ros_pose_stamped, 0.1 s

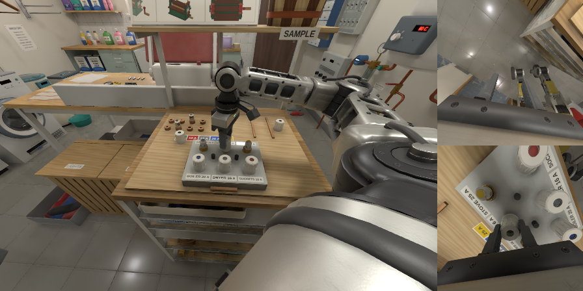R 383 -321 84, 0 0 -100, -41 91 0, 36. L 363 191 143, 0 0 -100, -32 -95 0, 50. Base. Head -40 41. Camera 104 -54 403, 57 -48 -66, -64 -76 0
right_pose: {position: {x: 0.3830, y: -0.3210, z: 0.0839}, orientation: {x: -0.211, y: 0.978, z: -0.002, w: 0.000}}
right_gripper: {position: 0.0360}
left_pose: {position: {x: 0.3631, y: 0.1911, z: 0.1429}, orientation: {x: -0.987, y: 0.161, z: 0.000, w: 0.000}}
left_gripper: {position: 0.0504}
base: {forward: 0.0000, left: 0.0000, turn_left: 0.000}
head: {pan: -0.701, tilt: 0.722}

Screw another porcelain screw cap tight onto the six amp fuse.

right_pose: {position: {x: 0.3831, y: -0.3209, z: 0.0836}, orientation: {x: 0.010, y: 1.000, z: -0.002, w: 0.000}}
right_gripper: {position: 0.0303}
